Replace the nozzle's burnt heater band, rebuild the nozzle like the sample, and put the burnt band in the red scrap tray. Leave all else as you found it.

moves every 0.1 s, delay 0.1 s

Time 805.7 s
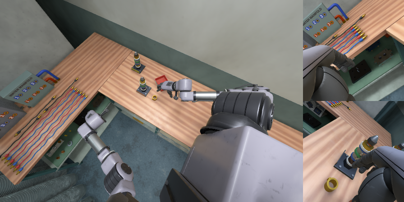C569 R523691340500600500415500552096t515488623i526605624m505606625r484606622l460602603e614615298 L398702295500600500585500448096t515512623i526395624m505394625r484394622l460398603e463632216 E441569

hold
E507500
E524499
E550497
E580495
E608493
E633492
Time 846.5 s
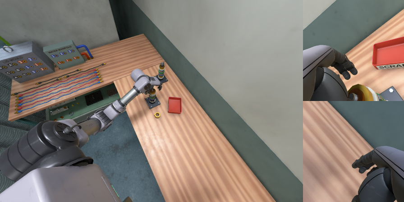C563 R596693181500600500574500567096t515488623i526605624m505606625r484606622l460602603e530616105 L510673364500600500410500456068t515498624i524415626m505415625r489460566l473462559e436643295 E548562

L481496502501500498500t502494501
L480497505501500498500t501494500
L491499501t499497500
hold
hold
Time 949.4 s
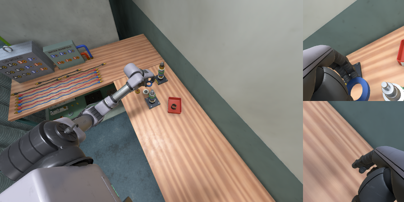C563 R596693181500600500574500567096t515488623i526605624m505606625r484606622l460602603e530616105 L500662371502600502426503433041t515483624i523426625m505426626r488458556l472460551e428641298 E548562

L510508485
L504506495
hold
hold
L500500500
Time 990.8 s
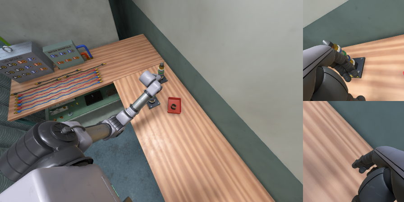C563 R593696179500600500574500567096t515488623i526605624m505606625r484606622l460602603e526619102 L509671368501600501457501410037t520473622i523421626m505421626r489460566l473462560e449650287 E548562

L479505492499498501500t497517502
L479502503500498501500t494513501
L480501508500498501500t492516501
L485500496t487515501
L491499483t482514500
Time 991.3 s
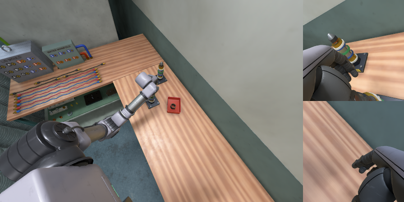C563 R593696178500600500574500567096t515488623i526605624m505606625r484606622l460602603e526619102 L503671368502600500461501408048t533484624i523421626m505421626r489460566l473462560e442650287 E548562

L495500484t480509499
Lt494496500
Lt500491500
hold
Lt502495500
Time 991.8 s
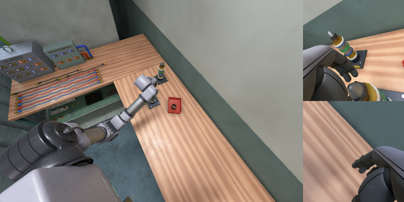C563 R596693181500600500574500567096t515488623i526605624m505606625r484606622l460602603e530616105 L504668365500600500461500408053t514489624i523421626m505421626r489460566l473462560e445648285 E548562

L500500499500497500500t501499500i500504500m500504500
L500501500500490500500t500497500i500505500m500505500
L500502500500485500500t500495500i499506500m500505500
L501501500500484500500i499506500m500505500
L500500500500487500500t500496500i499506500m500505500
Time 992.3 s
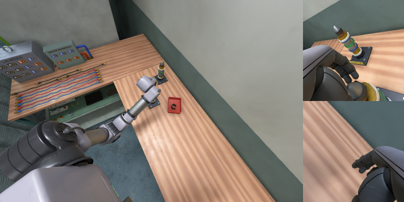C563 R596693181500600500574500567096t515488623i526605624m505606625r484606622l460602603e530616105 L504668365500600500475500403042t515484624i523426626m505426626r489460566l473462560e448648283 E548562

L500499500500493500500t500496500i499507500m500505500
Lt500496500i499507500m500506500
Lt500495500i499507500m500506500
Lt500495500i500502499m500506500
Lt500495500m500501500
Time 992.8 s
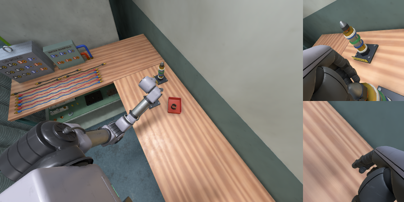C563 R596693181500600500574500567096t515488623i526605624m505606625r484606622l460602603e530616105 L504668365500600500484500401028t515477625i522434626m505434626r489460566l473462560e452649282 E548562

Lt501487497i499511497m500507497r500500499l500500499
Lt503472491i498519494m500514493r500500497l500500497
Lt505460482i498526490m500521489
Li498525491m500520490r500500497
Li498526490m500521490r500500497l500500498
Lt505461483l500500498
Lr500500497l500500498
Lr500499497l500500498
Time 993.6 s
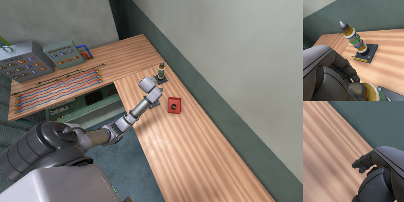C563 R596693181500600500574500567096t515488623i526605624m505606625r484606622l460602603e530616105 L504668365500600500484500401024t515475624i522435626m505435625r489460561l473462555e452649282 E548562

hold
Li498525490r500499498l500499498
hold
L500501499500506500500
L500501500500518501500r500499499l500499499
